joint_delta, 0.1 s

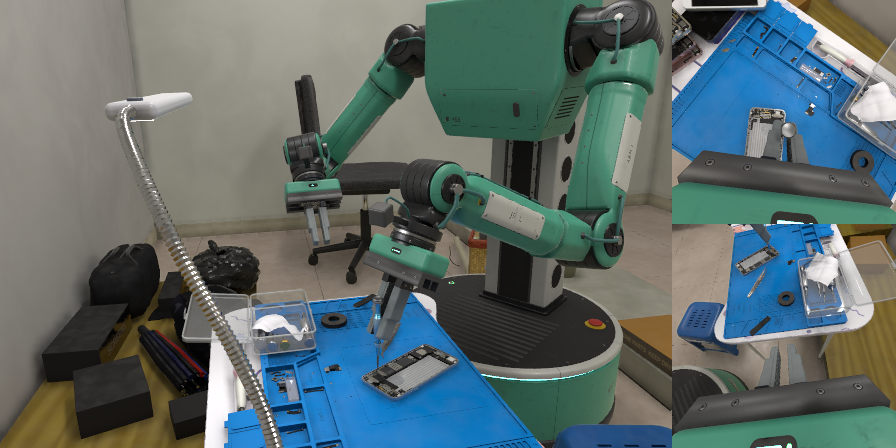R joints 19 37 -33 117 -126 65 -14, 538 -123 102, 37 59 -72, 84 -54 0, 11. L joints 29 6 -16 89 10 -88 7, 706 168 74, 46 -8 -88, -17 -99 0, 9. Torso joints 387. Camera 1198 578 410, -68 -68 -28, -70 71 -3

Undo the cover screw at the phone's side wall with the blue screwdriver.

L499458504491389477646492
